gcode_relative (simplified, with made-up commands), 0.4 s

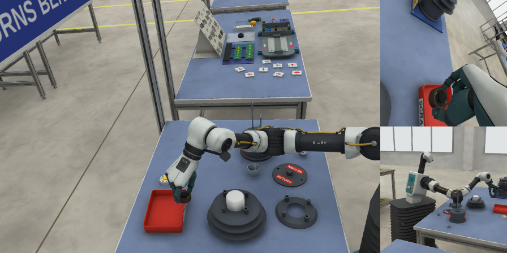R 514 -615 130, 0 -17 -99, 100 -1 1, 24, tips 16 19 124, 16 71 125, 7 45 62, -10 43 56, -22 42 51. Base. Camera 1045 -16 923, -59 -58 -56, -64 76 -12

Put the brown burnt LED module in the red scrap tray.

G91 G1 X0.4 Y-22.7 Z-9.5 A0.0 B0.0 C0.0 S8.5
